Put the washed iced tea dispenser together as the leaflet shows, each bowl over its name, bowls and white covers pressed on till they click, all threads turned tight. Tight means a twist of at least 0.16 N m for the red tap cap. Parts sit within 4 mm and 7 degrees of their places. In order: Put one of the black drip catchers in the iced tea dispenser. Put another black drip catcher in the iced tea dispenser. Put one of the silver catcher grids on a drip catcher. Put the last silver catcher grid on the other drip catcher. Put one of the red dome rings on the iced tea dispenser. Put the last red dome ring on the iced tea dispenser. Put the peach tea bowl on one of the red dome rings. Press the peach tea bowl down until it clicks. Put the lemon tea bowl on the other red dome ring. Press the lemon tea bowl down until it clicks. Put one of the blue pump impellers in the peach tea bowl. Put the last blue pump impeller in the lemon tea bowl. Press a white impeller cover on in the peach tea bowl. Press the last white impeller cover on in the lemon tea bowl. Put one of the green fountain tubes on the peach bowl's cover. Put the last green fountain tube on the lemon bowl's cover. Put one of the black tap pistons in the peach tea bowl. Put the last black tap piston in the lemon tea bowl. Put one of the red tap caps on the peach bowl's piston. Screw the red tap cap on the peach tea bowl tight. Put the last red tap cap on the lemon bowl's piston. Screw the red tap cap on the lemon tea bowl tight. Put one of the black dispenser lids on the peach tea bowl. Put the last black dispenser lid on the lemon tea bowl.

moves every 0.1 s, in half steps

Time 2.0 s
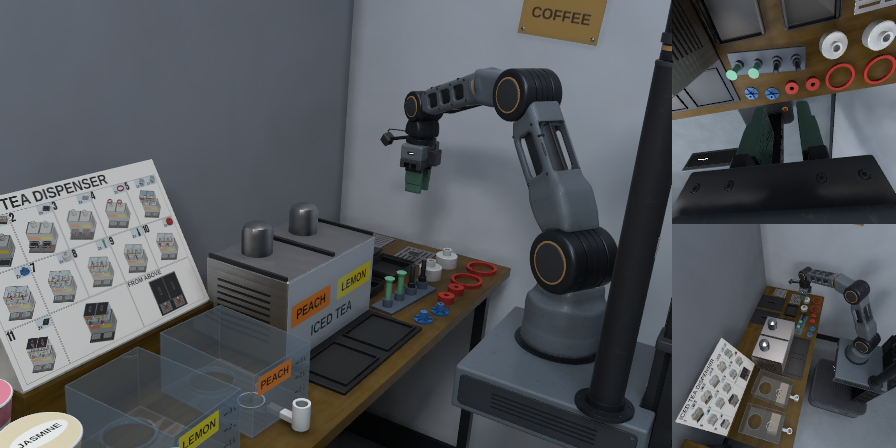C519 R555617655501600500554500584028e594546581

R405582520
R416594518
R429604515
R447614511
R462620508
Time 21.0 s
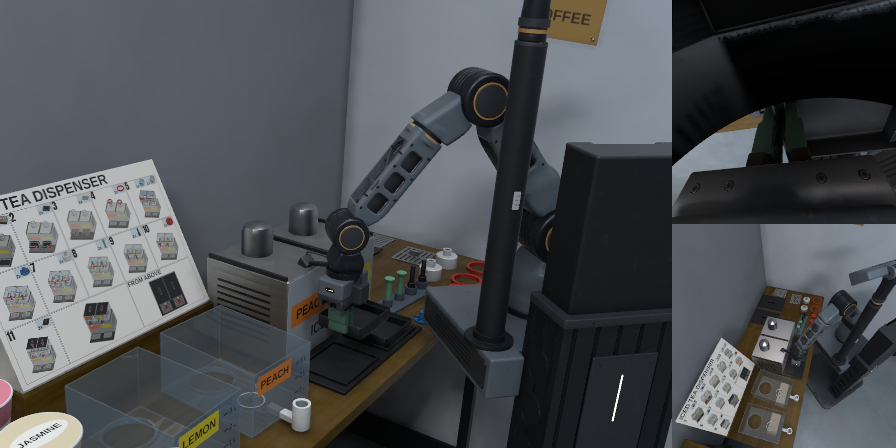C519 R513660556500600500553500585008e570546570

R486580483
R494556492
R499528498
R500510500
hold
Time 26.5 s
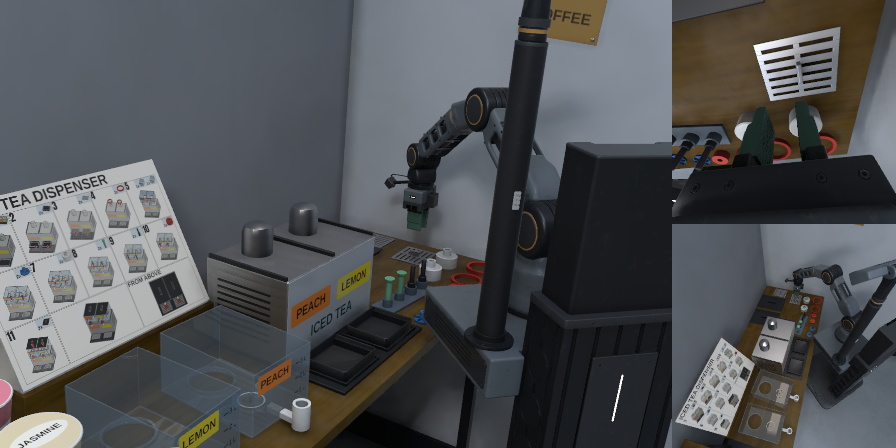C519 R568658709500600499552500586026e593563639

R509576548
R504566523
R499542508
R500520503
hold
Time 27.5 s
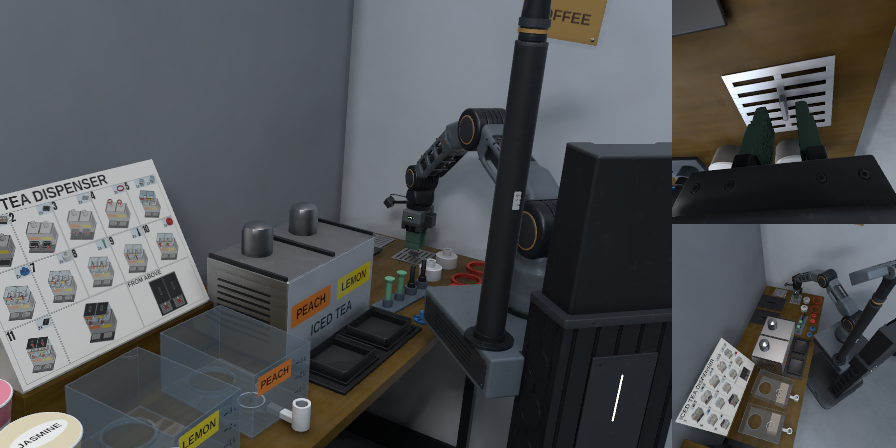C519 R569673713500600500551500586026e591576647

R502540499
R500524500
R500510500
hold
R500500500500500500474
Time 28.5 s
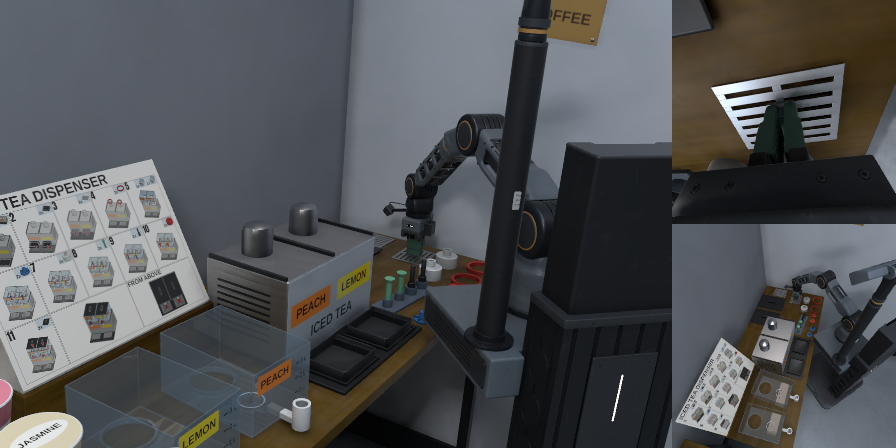C519 R569678713500600500551500586006e591579648

hold
hold
hold
hold
R500482500
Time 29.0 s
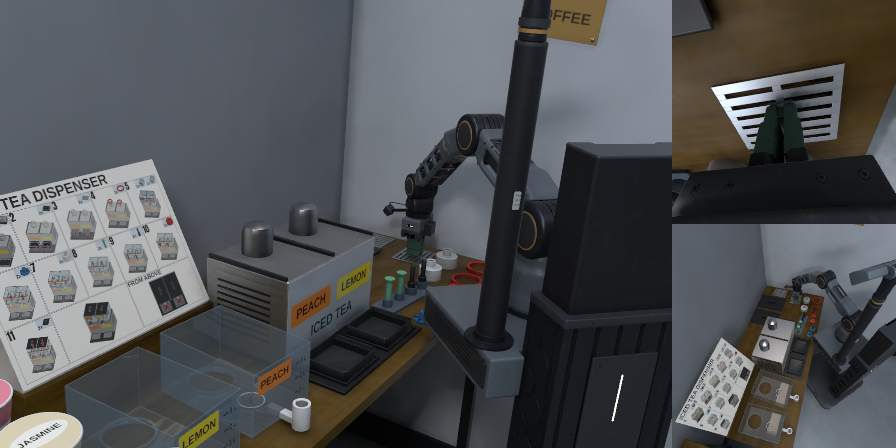C519 R569678713500600500551500586005e591579648

R500460497
R500430487
R500412472
R498410444
R497422419
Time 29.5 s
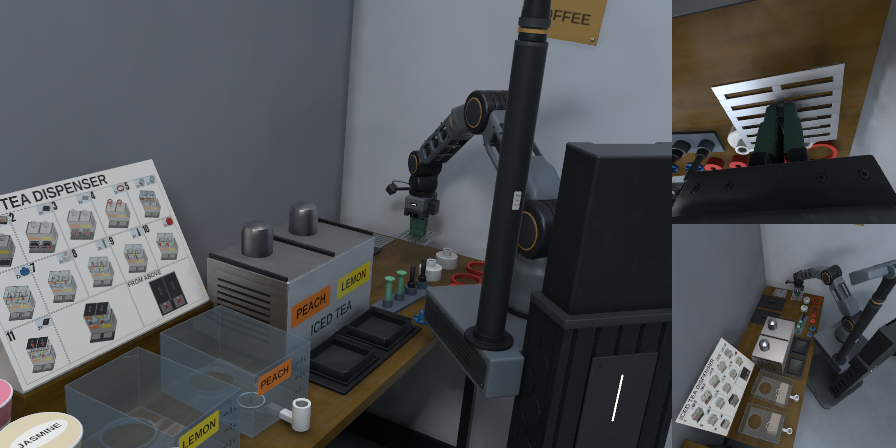C519 R569659705500600501551499586005e593565640

R498444398
R497464385
R496480380497502500500
R497488378
R495492376
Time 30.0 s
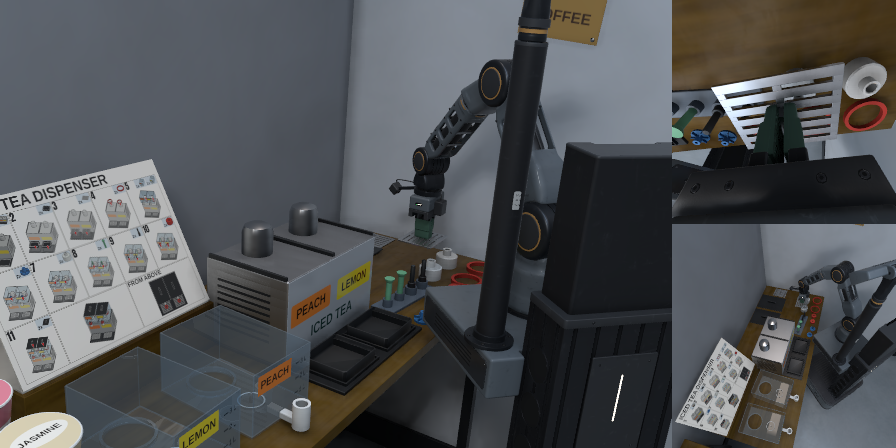C519 R568652675500600500552500585005e595546621

R490492376
R484492378
R479492379
R472492380
R466492382
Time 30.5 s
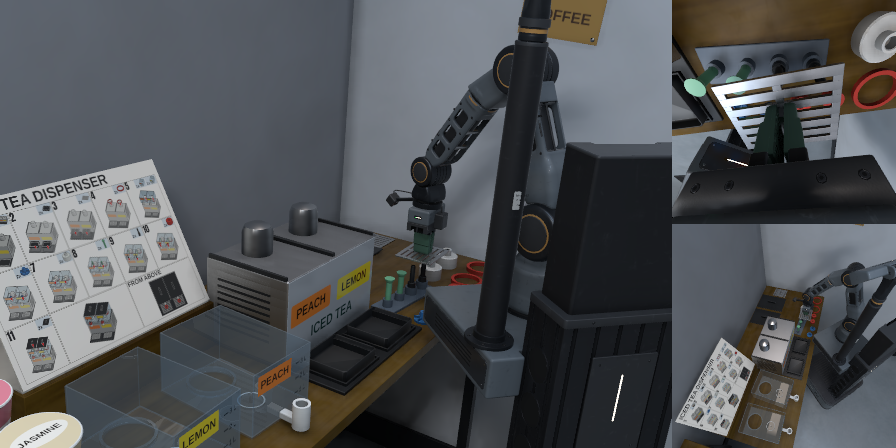C519 R564650646500600500552500585005e597537602

R459492386
R455492387500502500500
R447492387
R444494390
R443498391
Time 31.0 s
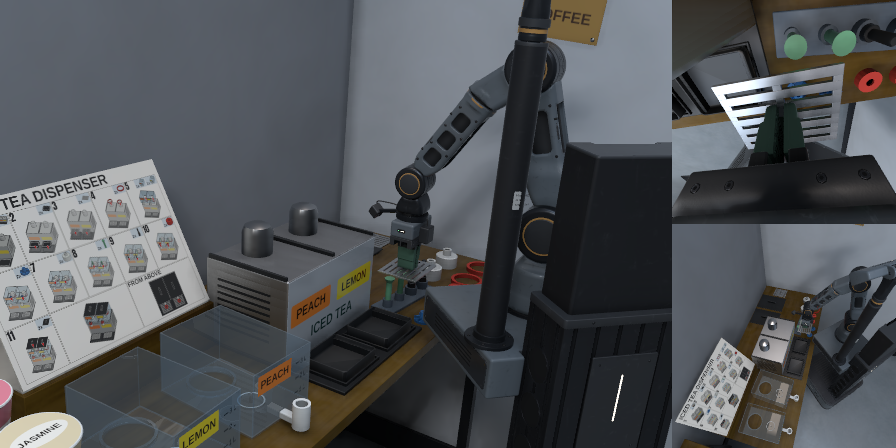C519 R552649617501600501553499585005e598534589

R443504391
R445520397
R450540406
R461560428
R474570451
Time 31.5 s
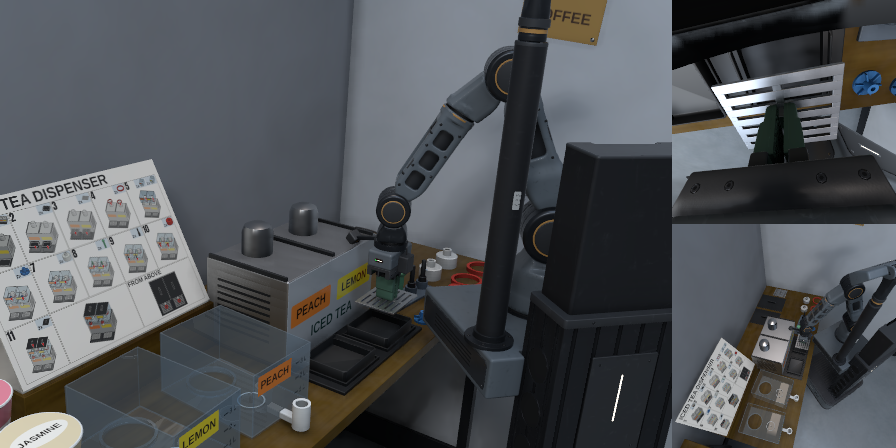C519 R538658591501600501553499585005e586537584

R487564475
R494548490498500501500
R497526497
hold
hold
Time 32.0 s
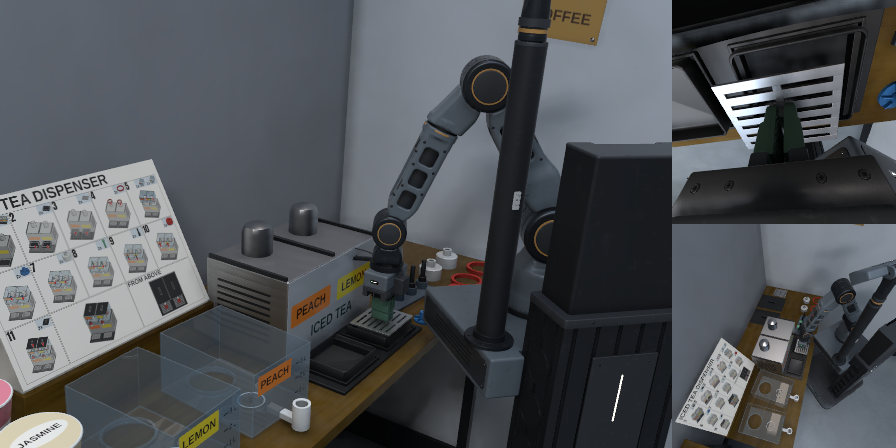C519 R537667588500600500553500585005e576542584

hold
R500506518500502500500
R500512534
R501518533
R501520517
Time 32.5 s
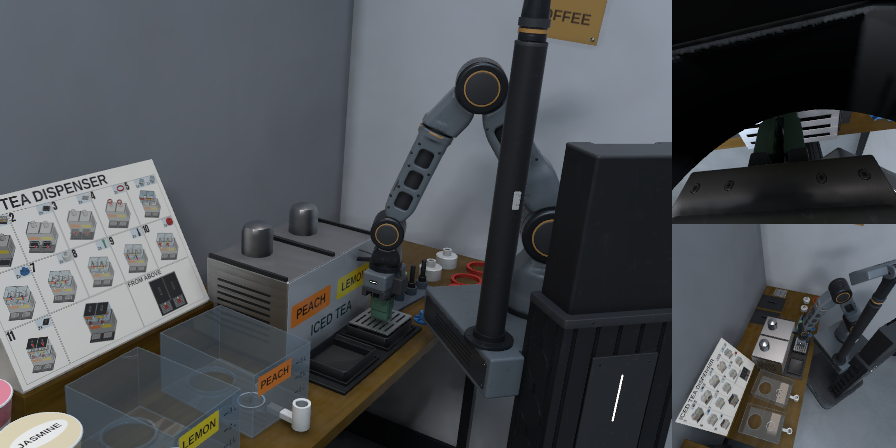C519 R537669593500600500554500584005e574543587

R501520507
R500516503
R501514502
hold
R501508502
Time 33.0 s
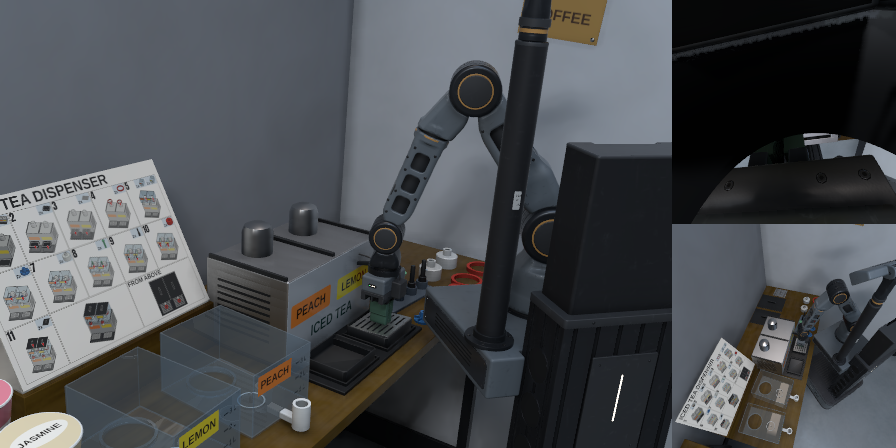C519 R537671594501600499554500584005e571545588

hold
R501506502
R500500500
R500494500
R498490501504500507500
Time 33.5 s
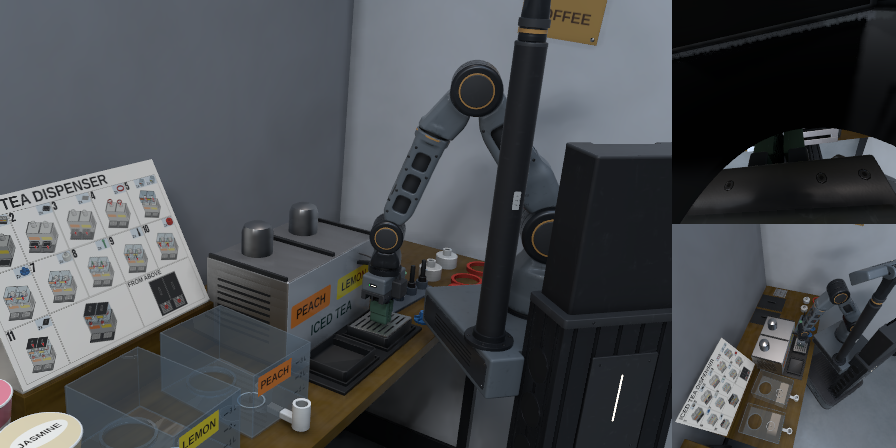C519 R537671594500600500554500584005e572545588

R497488503506500510500
R498496501505500509500
R498502501
R498506501
R500506500
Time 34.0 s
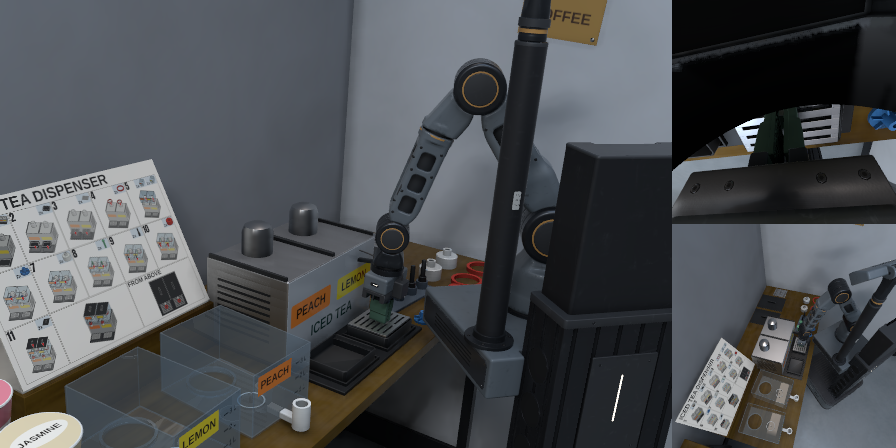C519 R536671595495600503554500584005e573544587

R500506500
R500506500
R500506500
R500506500
hold
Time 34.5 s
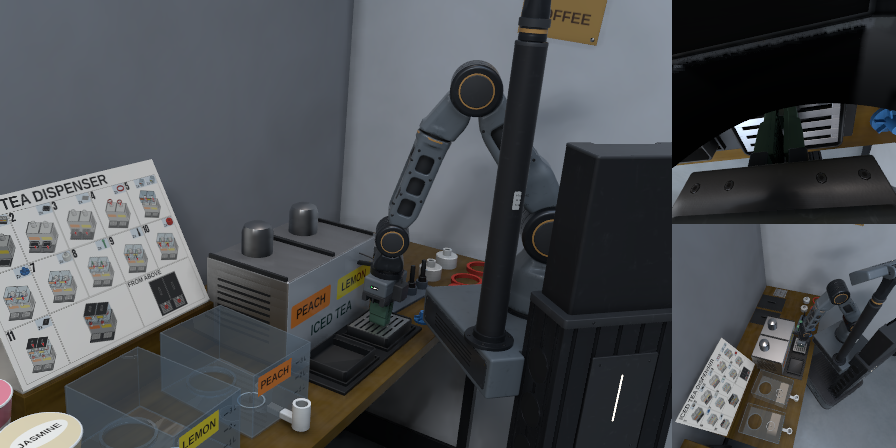C519 R536672595494600503554500584005e571545587

hold
R500502500500500500511
hold
hold
hold
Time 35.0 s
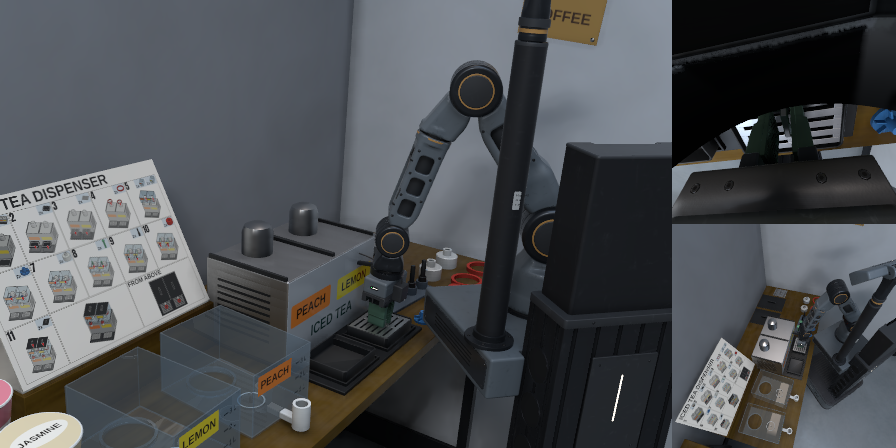C519 R536672595494600503554500584016e571545587

hold
hold
R502492499
R502474499
R506454508500508500526
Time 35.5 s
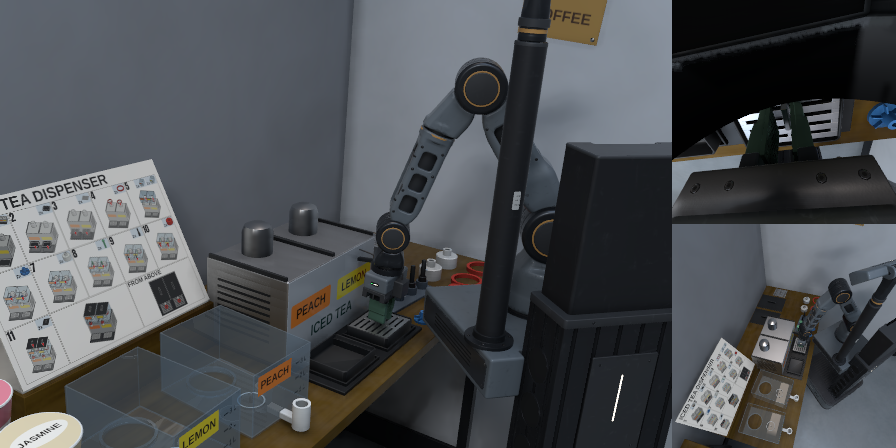C519 R536669595494600503554500584016e573544587

R517438520499520498500
R535434541497532497500
R554440564497544497500
R568456581497556497500
R573468590496562495500
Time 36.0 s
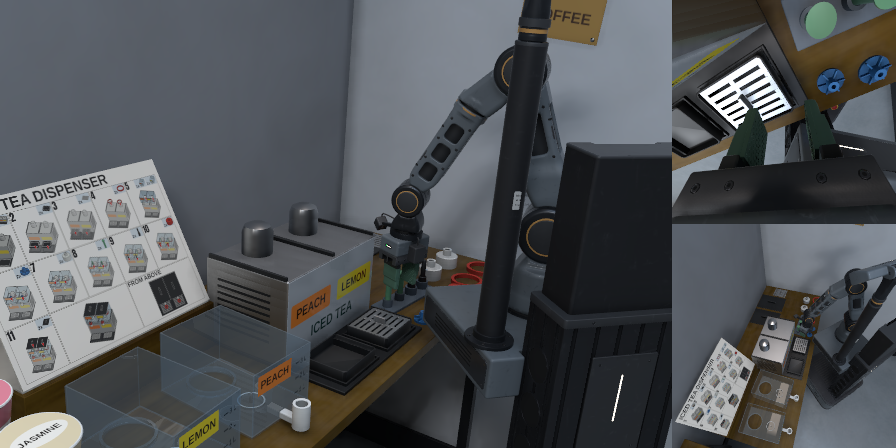C519 R549654610497600502581501558042e592535589

R575478589496566495500
R572484586496568495500
R570486580495570497500
R567488577496570498500
R569488573496568498500
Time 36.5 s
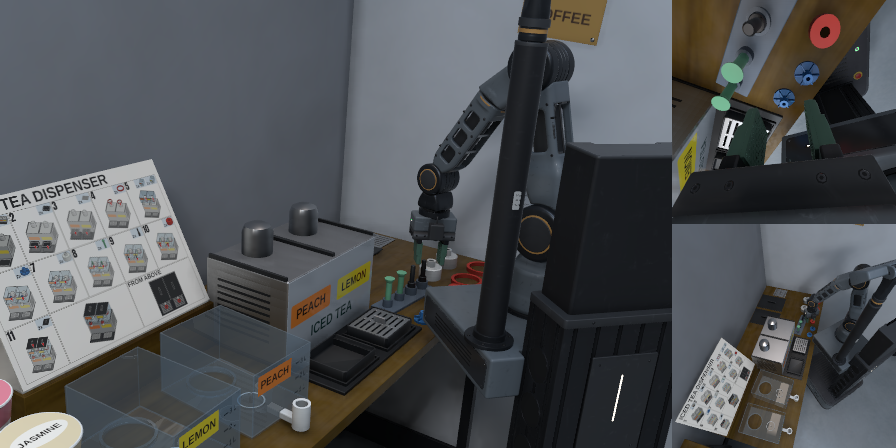C519 R567650631499600498600501500042e602534593

R571488569496568498500
R572486565496568498500
R576488559496570501500
R577488558496570501500
R580488555496568501500
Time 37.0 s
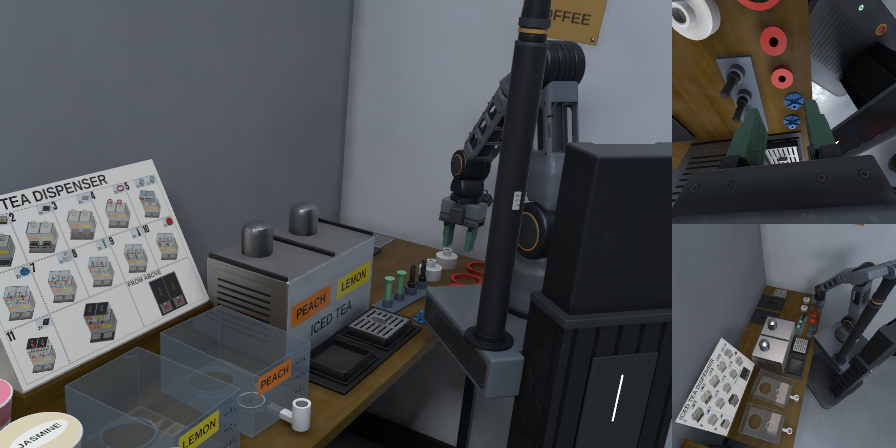C519 R586646647495600494581500442042e608534596

R582488551496568501500
R588488549497568503500
R592488548497568503500
R598486548498570501500
R605486550500568503500
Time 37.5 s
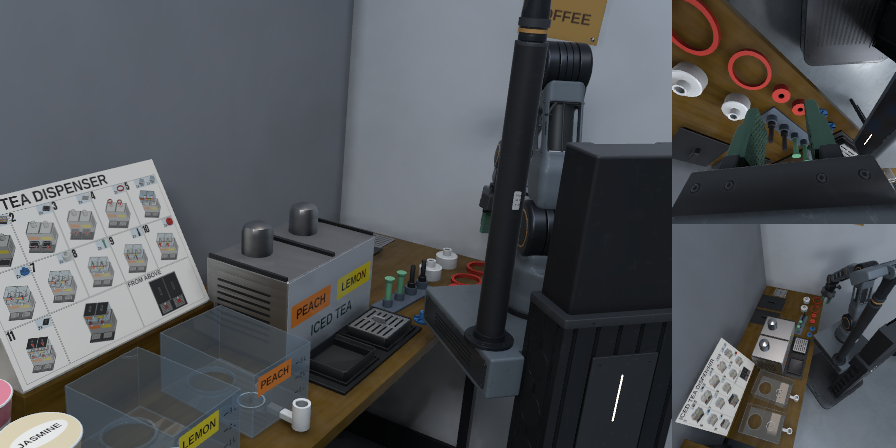C519 R610642659489599496532500405042e614534600

R609490552500564503500
R606498549500558503500
R598508546500550503500
R579518535500536503500
R551528523500524500500
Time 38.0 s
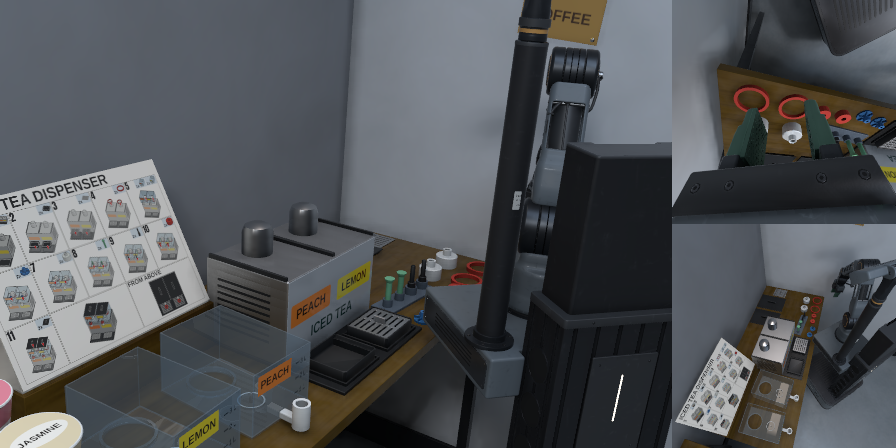C519 R634644670484599501489500401042e623538609

R523526512502514499500
hold
hold
hold
hold
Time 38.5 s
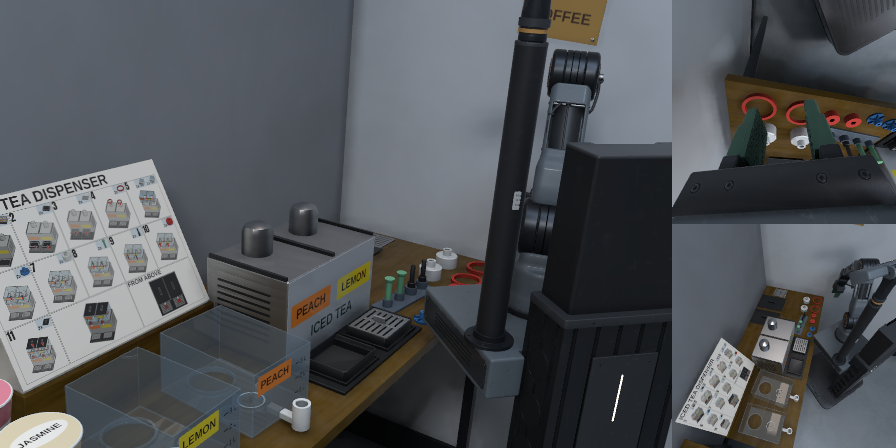C519 R636646671485599503485500401042e624539611

B500500506
B500500517
B500500530
B500500542
B500500552
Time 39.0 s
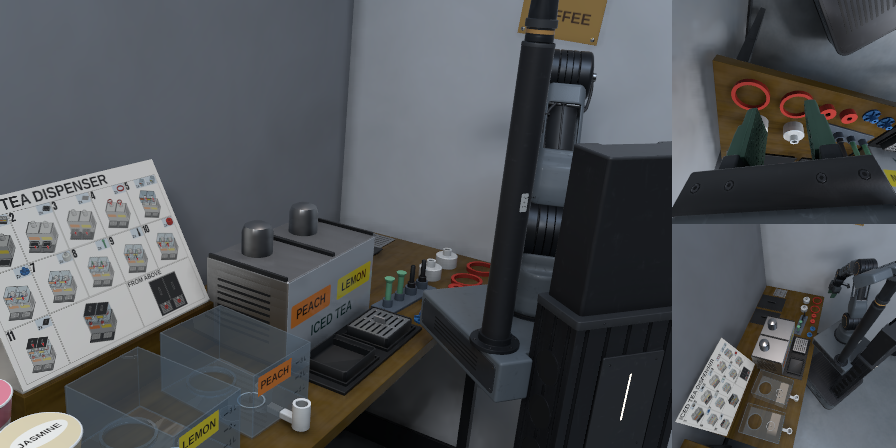C519 R626646672485599501494501400042e621539612

B500500561
R498500501 B500500568
B500500574
B500500579
R499500498 B500500581
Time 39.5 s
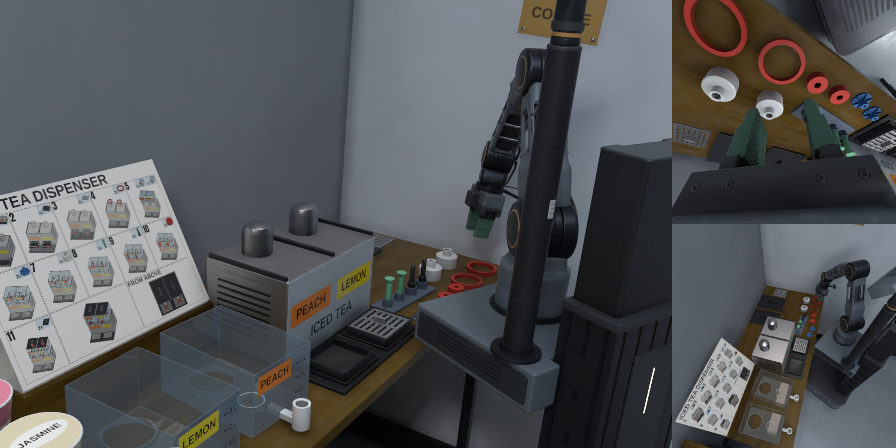C519 R597646671485599497521500402042e609539611

B500500581
B500500579
B500500575
B500500570
B500500562
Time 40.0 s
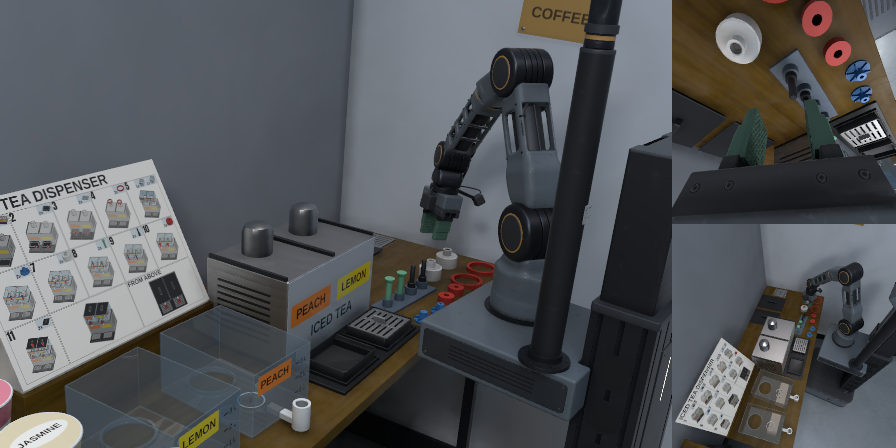C519 R569646661486599493546500411042e597539607

R501500502 B500500553
B500500542
B500500531
B500500519
R501500502 B502500508
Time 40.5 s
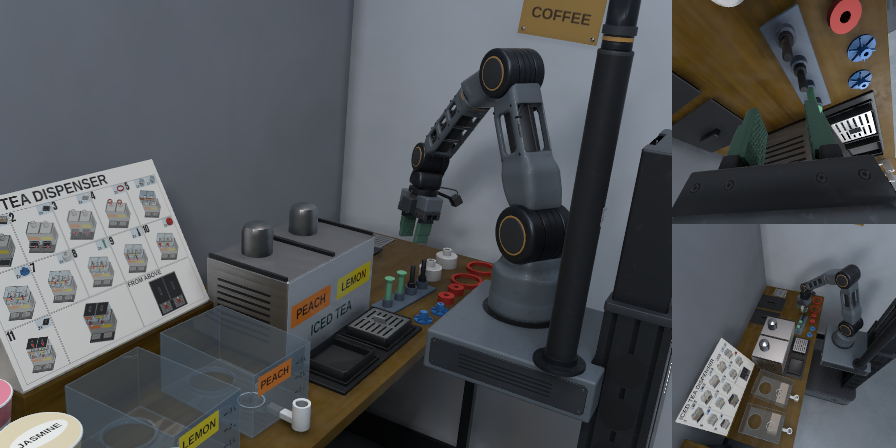C519 R558646655487599492557501418042e591539603

B511500501
R501500502499500498500 B526500499
B539500499
B543500499
B537500499
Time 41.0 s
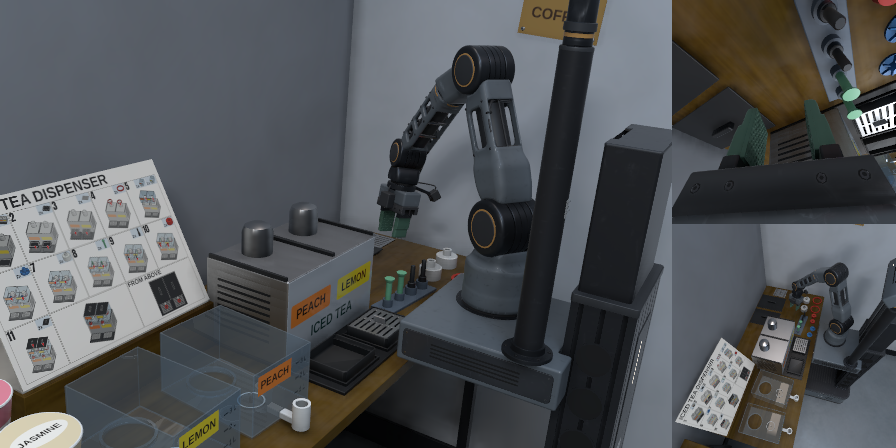C519 R546646663488599491557500418042e579539611

B523500499
hold
hold
R502500499
hold
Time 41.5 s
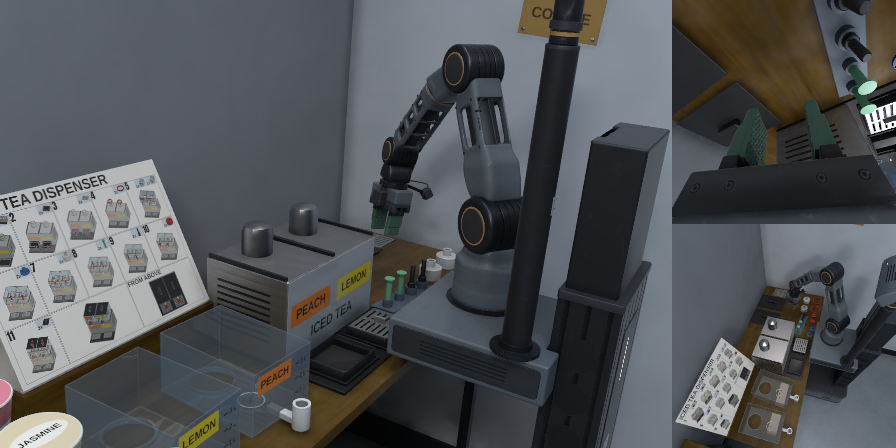C519 R542646666488599491557500418042e574539614

hold
hold
R499486508500504500500
R498474520500508500500
R499474545498516501500
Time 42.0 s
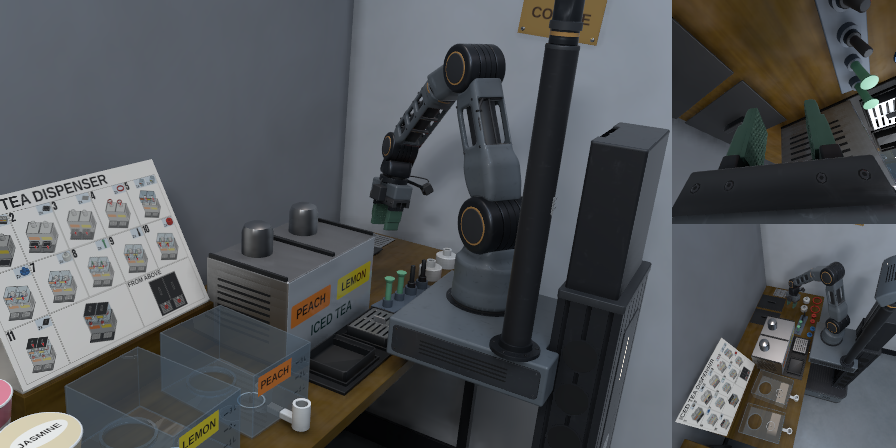C519 R542643668487599492553500415042e575539614

R498486572498524501500
R497504599500534503500
R496516613500542503500
R497524618500550503500
R497530618501554504500
